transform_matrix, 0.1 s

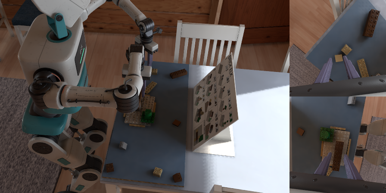R 379 20 124, 0 0 -100, -99 11 0, 45. L 415 300 67, 0 0 -100, 72 -69 0, 41. Base. Camera 438 -1028 1224, -1 68 -73, 100 3 1
right matrix: -0.112 -0.994 0.004 0.379 -0.994 0.112 0.004 0.020 -0.004 -0.004 -1.000 0.124; gripper: 0.045
left matrix: 0.691 0.723 0.000 0.415 0.723 -0.691 -0.002 0.300 -0.001 0.001 -1.000 0.067; gripper: 0.041
base: 0.000 0.000 0.000

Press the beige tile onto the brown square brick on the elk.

right matrix: -0.111 -0.994 0.002 0.378 -0.994 0.111 0.002 -0.015 -0.003 -0.002 -1.000 0.129
left matrix: 0.691 0.723 0.001 0.412 0.723 -0.691 -0.003 0.294 -0.002 0.003 -1.000 0.054
